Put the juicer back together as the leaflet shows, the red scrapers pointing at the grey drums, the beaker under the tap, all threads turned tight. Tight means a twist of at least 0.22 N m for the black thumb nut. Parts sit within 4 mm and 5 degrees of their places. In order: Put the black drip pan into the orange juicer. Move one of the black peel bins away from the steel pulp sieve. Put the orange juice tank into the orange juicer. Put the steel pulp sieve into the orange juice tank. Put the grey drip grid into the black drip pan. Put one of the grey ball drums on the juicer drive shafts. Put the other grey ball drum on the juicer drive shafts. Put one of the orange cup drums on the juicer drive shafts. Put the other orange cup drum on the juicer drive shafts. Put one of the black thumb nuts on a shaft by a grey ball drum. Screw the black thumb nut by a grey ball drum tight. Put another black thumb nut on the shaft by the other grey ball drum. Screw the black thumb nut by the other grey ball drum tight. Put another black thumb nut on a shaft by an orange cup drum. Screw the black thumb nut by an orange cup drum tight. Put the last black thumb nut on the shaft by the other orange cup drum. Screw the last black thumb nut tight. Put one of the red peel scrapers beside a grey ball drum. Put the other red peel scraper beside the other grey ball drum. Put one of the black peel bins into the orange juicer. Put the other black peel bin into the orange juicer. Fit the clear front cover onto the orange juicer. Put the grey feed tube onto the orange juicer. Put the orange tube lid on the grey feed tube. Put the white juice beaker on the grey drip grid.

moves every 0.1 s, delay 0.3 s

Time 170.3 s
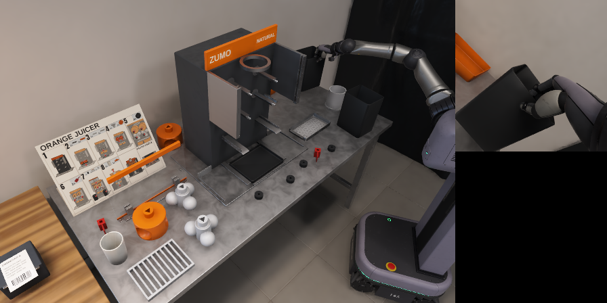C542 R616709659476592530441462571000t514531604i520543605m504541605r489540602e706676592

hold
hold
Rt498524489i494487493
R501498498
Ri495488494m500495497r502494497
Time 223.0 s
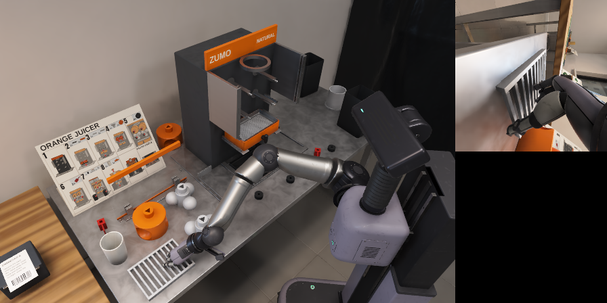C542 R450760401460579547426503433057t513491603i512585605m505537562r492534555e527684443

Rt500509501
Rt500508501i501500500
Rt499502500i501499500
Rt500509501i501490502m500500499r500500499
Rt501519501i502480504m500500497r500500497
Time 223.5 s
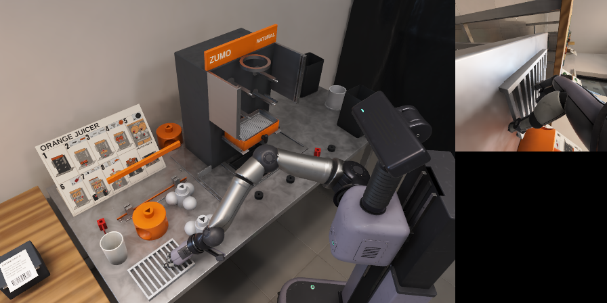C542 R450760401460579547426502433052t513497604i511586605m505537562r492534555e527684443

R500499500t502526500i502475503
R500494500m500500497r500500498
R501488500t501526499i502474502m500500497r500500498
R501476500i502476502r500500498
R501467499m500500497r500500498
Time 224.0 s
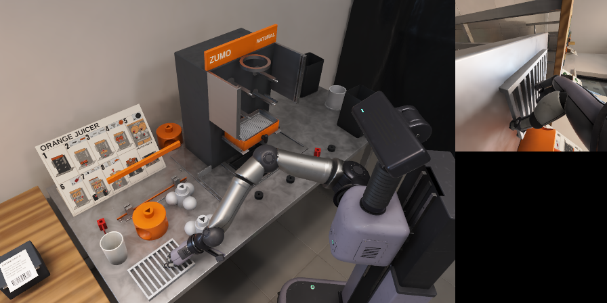C542 R450760401460579547426502433049t513498604i511584605m505537560r492534553e527684443

R501467499
R501474499i500477502m500500498r500500498e505487504
R501484500m500500498
hold
Rt502526500m500501498r500501498
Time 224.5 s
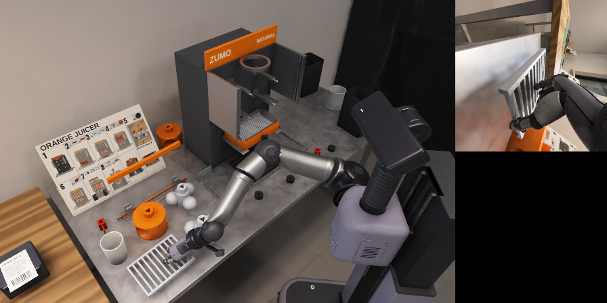C542 R450752401460579548426503433049t513498604i513582606m505537556r492534550e528678443

hold
hold
R507495499
R515490499500499501500t502526499r500501500
R528482498499496502500
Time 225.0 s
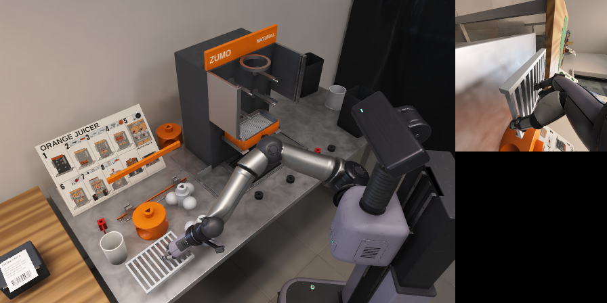C542 R450748401461579548426503433049t513499604i512583606m505538553r492535548e529677444

R539475497499494502500
R547472495498492503500e520473527
R551470494499491503500e522474528
R552471493498489504500
R553471493498489504500
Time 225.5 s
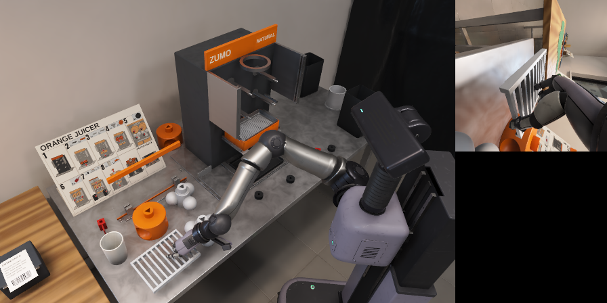C542 R457744400458578546428502431049t513499605i512584605m505538553r492536547e532671448

R553473493498488504500
R550475493498489504500
R541480494498491503500e520489519
R530485495499493503500e514494514
R518492497
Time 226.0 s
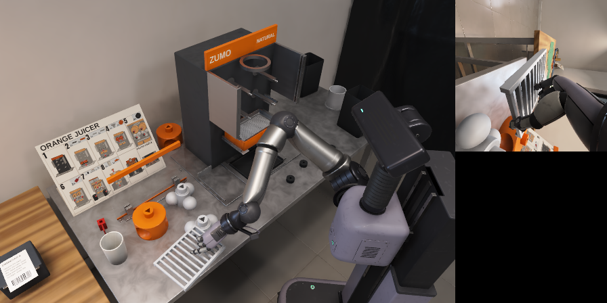C542 R477733398448577537439496421049t513499604i512584605m505538553r492536547e542662459

hold
hold
R501499499
hold
hold
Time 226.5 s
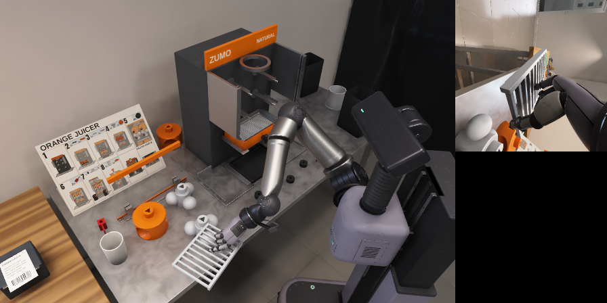C542 R488727396442575531447493416049t514499604i512584605m505538553r492536547e547658465

B498497498
B494490491
B487480482
B480469472
B474460464
B470453458
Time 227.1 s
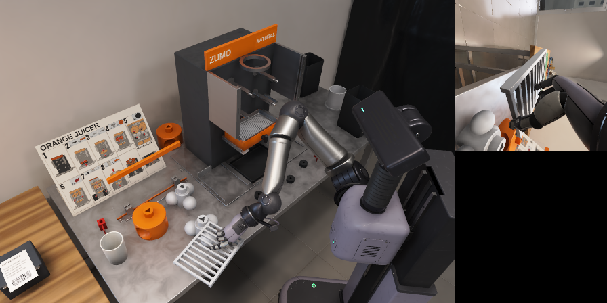C542 R490727400442575532445494417049t514499604i512584605m505538553r492536547e549658467

B467449454
B465447451
B464447451
B466449453
B469453457
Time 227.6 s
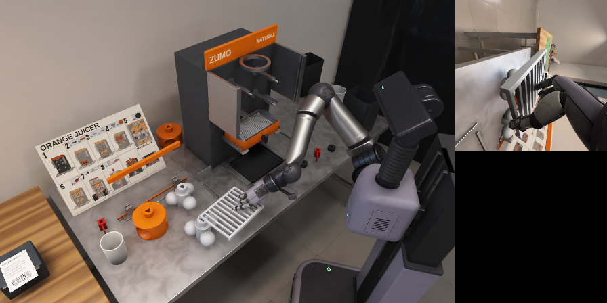C542 R512727439448575540433493426049t514499604i512584605m505538553r492536547e577658493

Rt502526499i500476502 B474459463
B479468471
B486478479
B493489489
hold
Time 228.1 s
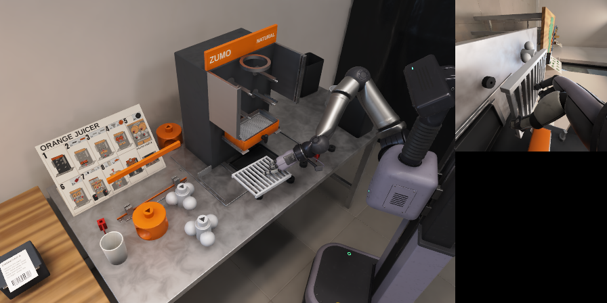C542 R541727476454575548423493437049t514499604i512584605m505538553r492536547e615658520

hold
hold
hold
hold
hold
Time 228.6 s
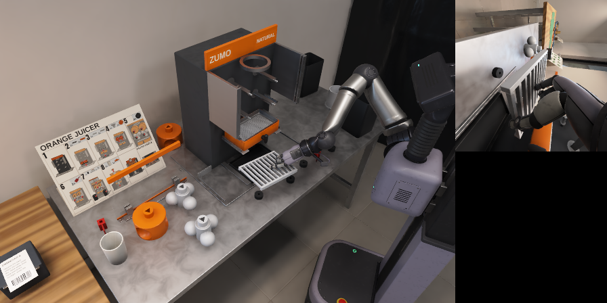C542 R545727481456575549421493439049t515499604i511583605m505538553r492536547e625658525

R500500500
R499504506t500527499i502477502
R498509514501499499500
R497516527502498498500
R496523540502497497500
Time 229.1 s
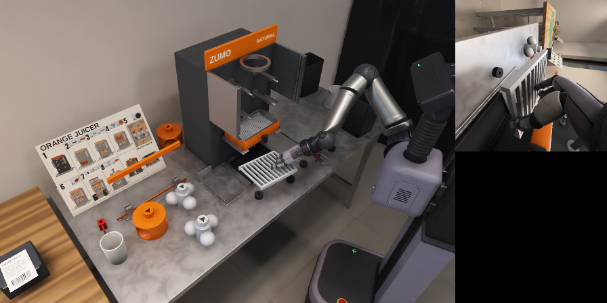C542 R546727481456575549421493439049t515499604i511583605m505538553r492536547e625658525

R496526549502496497500e516519525
R496527554502496497500e518521525
R496526555503496498500e517520522
R494524556503497498500e515517518
R492522555502498498500e511514513
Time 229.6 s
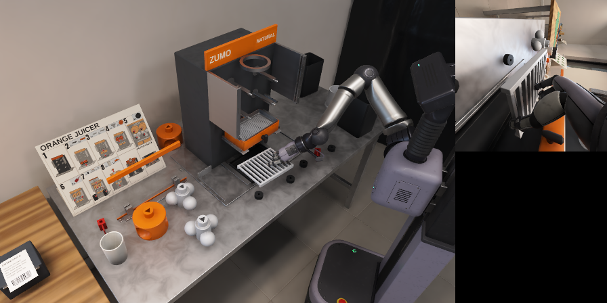C542 R544735495457576549423497436049t514499604i512583605m505538553r492536547e628663531

R490520552501498498500e506510508
R491515543501498498500e502506504
R493509531e500503501
R496504517e499501500
R498501507e499501500
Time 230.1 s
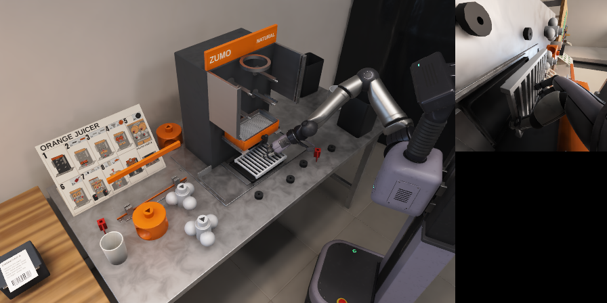C542 R541745518457576549426501433049t514499604i512583605m505538553r492536547e633669538

hold
hold
hold
hold
hold
hold
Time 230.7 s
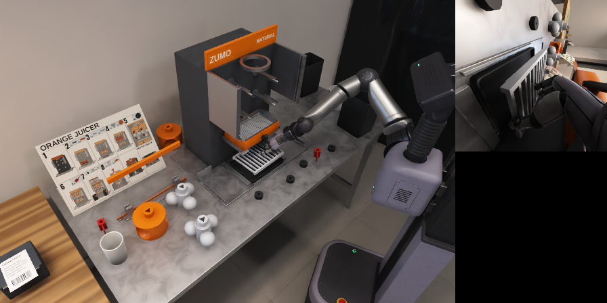C542 R540747524457576549426502433049t514499604i512583605m505538553r492536547e633670538

R500499498
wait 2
R500502499
R499506500
R499512501499501500500
R498517502
R499517501
R499515500501501500500
R500511499501501499500
R500509498502500498500
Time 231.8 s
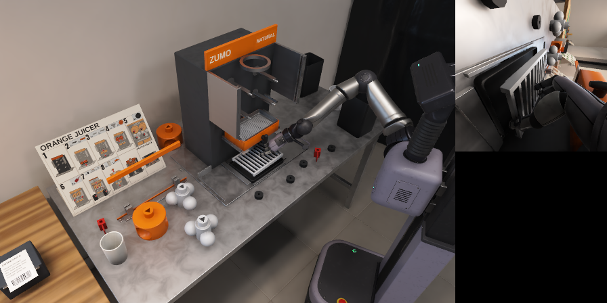C542 R540750524458576549426502433049t514499604i512583605m505538553r492536547e632673539

R499505498e495503499
R500504499e496503499
R500502499501500499500e499502500
hold
hold
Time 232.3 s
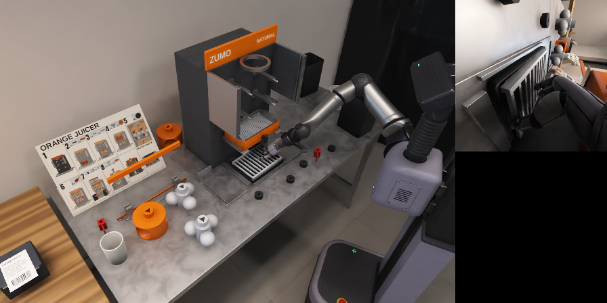C542 R539755524459576551425504434049t514499604i512583605m505538553r492536547e630676540

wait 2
Rt501520500i501483502
Rt500507501i500494502
Rt500499500i500501500
Rt500498500i500501500
Rt500497500i500502499
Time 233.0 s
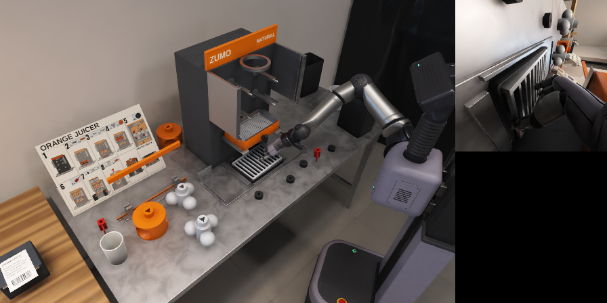C542 R539756524460576551425505434049t513499604i512584605m505538553r492536547e630677540

hold
Rt500498500i500503499
hold
Ri500505498
Ri500504498
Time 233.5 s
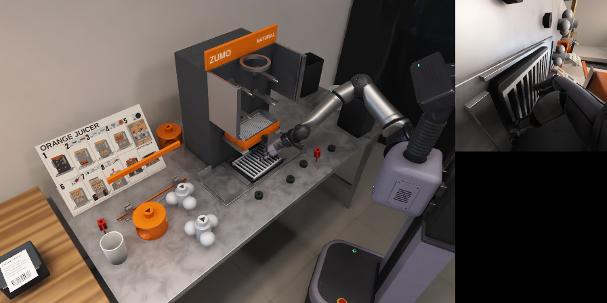C542 R539756524460576551425505434054t513495604i513584605m505538553r492536547e630677540

hold
R500496499
R501492499i499504498
R503485497i499505498
R506481494i500503499
R508480491t500498500i500499500m500499504r500499504
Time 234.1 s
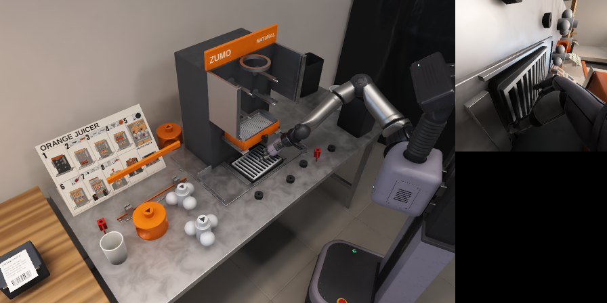C542 R539755525460576551425505434056t513494604i513586605m505538553r492536547e630677540

R509484490i501498501m500498506r500498505
R507490492m500498506r500498505
Rm500500505r500499504
Rm500501504r500500503
hold
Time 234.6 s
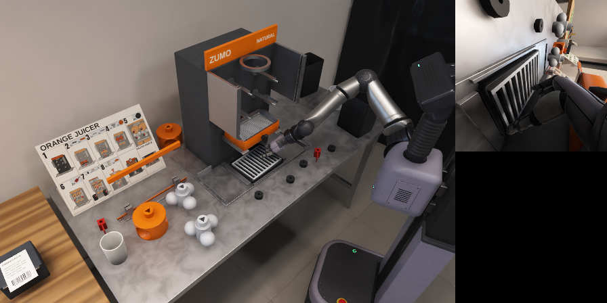C542 R542749522460576551426505433056t513492604i512585605m505536557r492534551e632671538

hold
R500499491498502500500m500500501r500500501
R498498480496504500500
R493495464491509499500e484501493
R487491452488513499500e476500488
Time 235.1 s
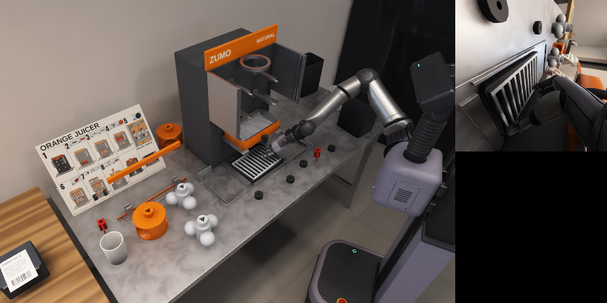C542 R542748521460576551425505434057t513492604i513586605m505537562r492534555e633670538

R480486445484517499500e469498481
R473481444481520500500e466498477
R467477448480522501500
R463475452479523502500
R461474456479523502500
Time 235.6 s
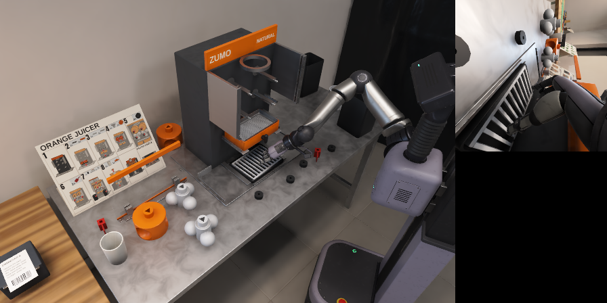C542 R538746506468584545416497446057t513492604i513586605m505537562r492534556e626670535

R460474460479523502500
R459473463479523503500e471506471
R459474466479523503500
R458475471479523503500
R459476476480522503500
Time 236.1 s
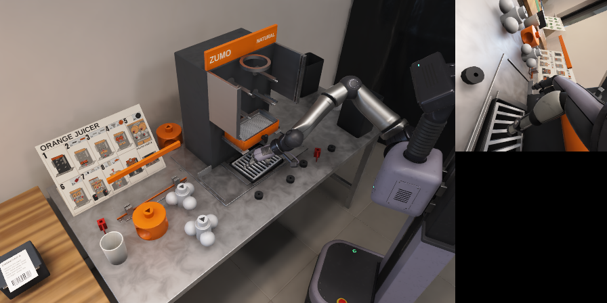C542 R523736487478594527404484479057t513492604i513586605m505537562r492534556e612669523

R466480483484518502500
R475485489489513502500
R485491494
R493495497497503501500
hold
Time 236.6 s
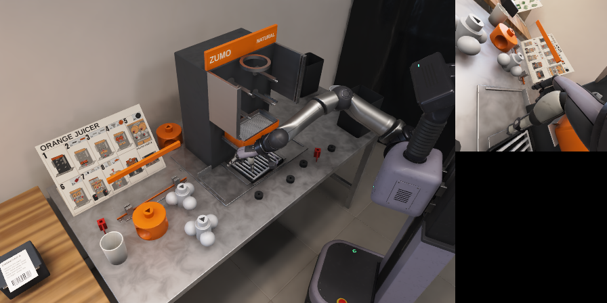C542 R507727476481598507403480513057t513492604i513586605m505537562r492534556e602673511

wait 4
R501499500
R501499501
hold
hold
hold
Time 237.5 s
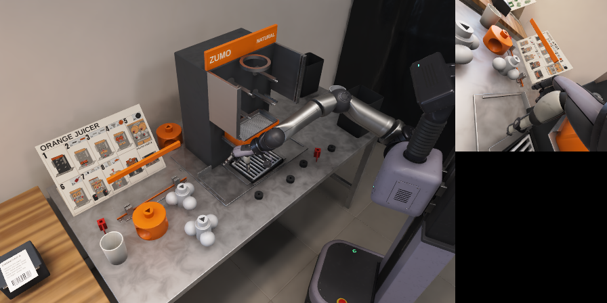C542 R504725475480598504404480518057t513492604i513586605m505537562r492534556e599674508

hold
Ri501501500m500500503
Rt500499500i503501500m499504519
Rt500498500i505502500m499523537
Ri506502499m500544536
Ri502502500m501546522
Ri502501499m501529505
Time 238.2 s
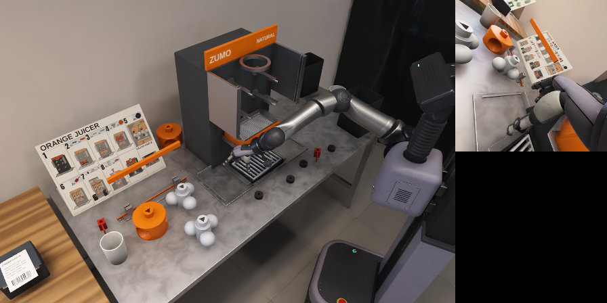C542 R504725476480598504404479518057t513491604i514587605m505536569r492534556e600674508

Rt500499500m501515500
Ri501501500
Rm500503500
hold
B501507501
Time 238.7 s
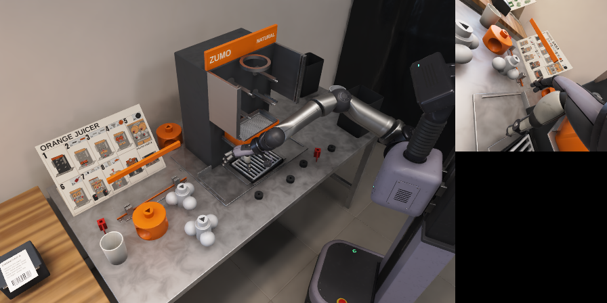C542 R504725476480598504404479518080t513490603i519588604m505586605r492534556e600674508

B503519503
B505533506
B507545509
B509554510
B509559511
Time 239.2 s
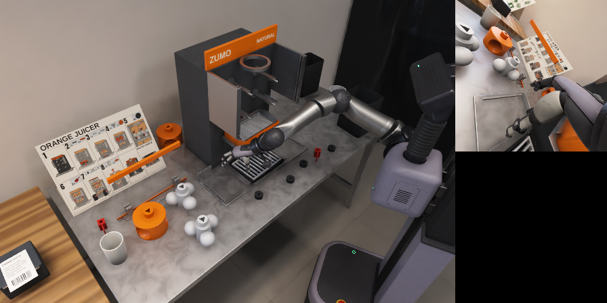C542 R503725473480598504404479518080t513489603i520589604m505589605r492534556e597674505

B509560511
B509557511
B508550509
B506540507
B504527505
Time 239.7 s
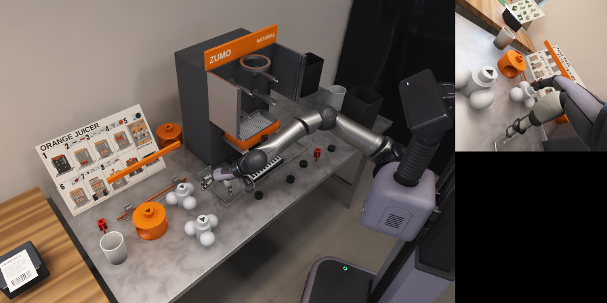C542 R484726443480598503403480514080t513489603i520589604m505589605r492534556e578674479

B502512503
hold
hold
hold
hold
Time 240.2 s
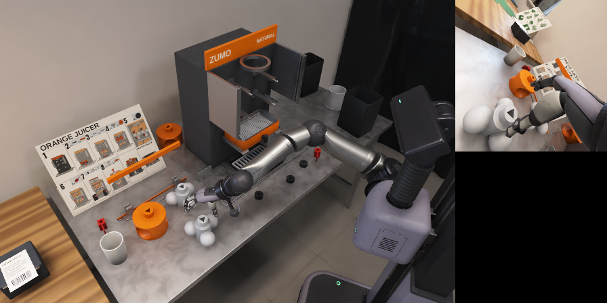C542 R473726423480598503403480512080t513489603i520589604m505589605r492534556e566674462

hold
hold
Rt500502501i500498501m500497500
Rt500511501i500489501m500489500
Rt500512501i500488501m500488500
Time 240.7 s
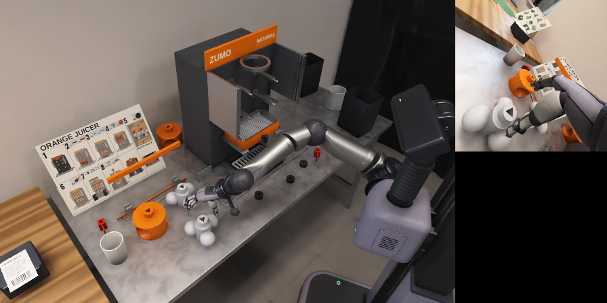C542 R473725424480598503403479512080t513489603i520589604m505589605r492534556e567674463

Rt500511501i500489500m500488500
Ri500497499m500495500
Rt500503499i500497500m500497500
Rt500496499i500498500m500497500
Rt499496499i500499500m500499500
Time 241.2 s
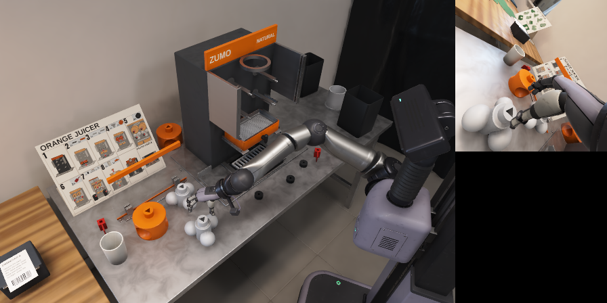C542 R473725424480598503403479512060t513502607i520575606m505576605r492534556e567674463

Rt500501500i500499500m500499500
Rt500514500i500494500m500494499r500500498
Rt500503500i501500500m500501500r499500500
Ri501500500m500501500r500500501
Rt500496499i500503500m500503500r500500501
R501504500
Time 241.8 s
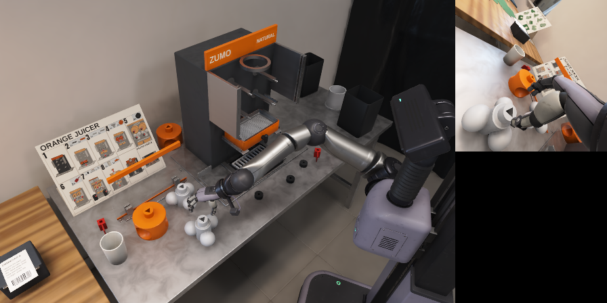C542 R473725424480598503403479512054t513505605i520572605m505572605r492534555e567674463

R501511501m500501500
R501524502
R500534502
R501535502500500501500
R501531501
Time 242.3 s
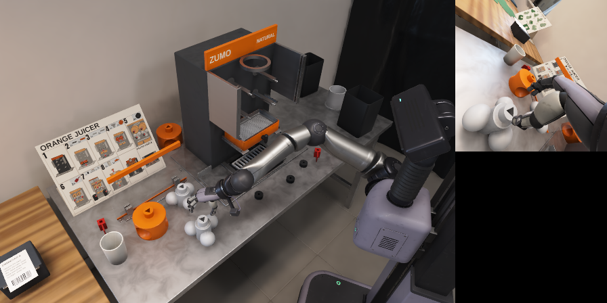C542 R473727424480598503403479512055t513505604i520573605m505573605r492534556e566674463

R501522500
R501515499
hold
hold
hold
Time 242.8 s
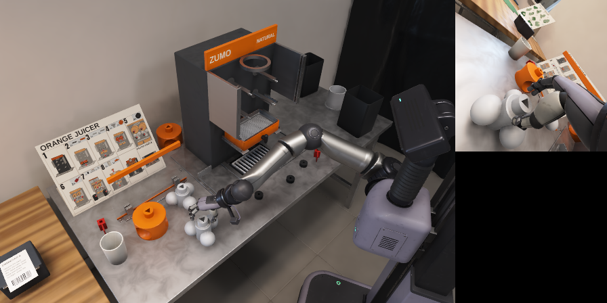C542 R473739425479598503403479512056t513505604i520573605m505574605r492534556e565679463

Rt500504500i500498500m500498500
Rt500506500i500495500m500495500
Rt500506500
Rt500500501i500495500m500495500
R500500500t500498500i500495500m500495500
Ri500495500m500495500
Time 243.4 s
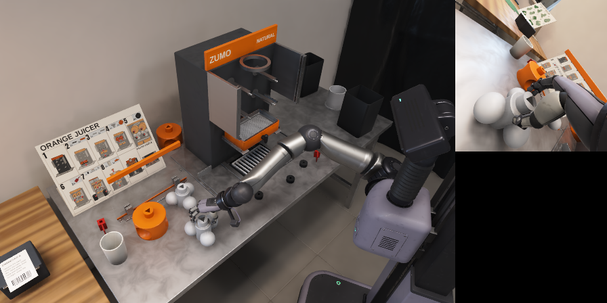C542 R473741425479598503403479512052t513507604i520571605m505572605r492534556e564680463

Ri500495500m500495500
Ri500495500m500495500
R501499499i500499500m500495500
Rt500509500i500496499m500497499r500500499
Rt501521498i499492498m500494498r500500498
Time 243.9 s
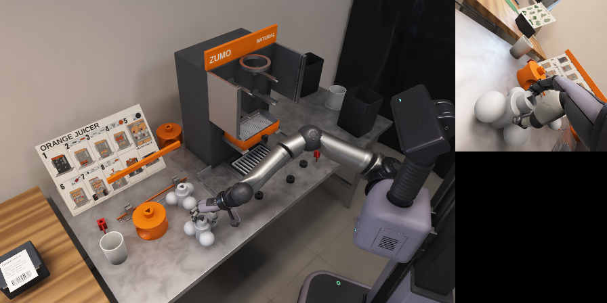C542 R473741425479598503403479512044t513507604i520564605m505564605r492534556e564680463

Rt502530494i499487497m500489496r500500497
Rt502529494i498486497m500488496
R500496500t503527493i498485497m499486496r500500498
R499489500r500500498
R500478500t503528492m500488496r500500498
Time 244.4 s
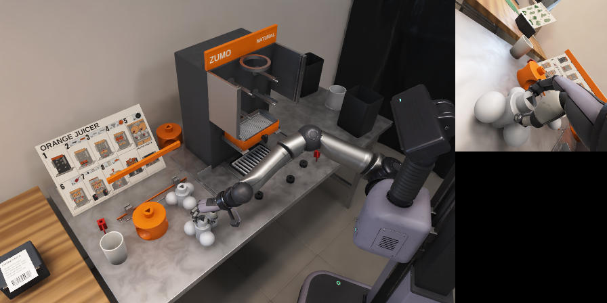C542 R474741425479598503403479512034t512514604i520560605m505560605r492534554e564680463

R500467499t503529492r500500498
R501466499t503530491i498484496m500486496r500500498
R501471499
R501481499i498483495m500486495r500501498
R501489499
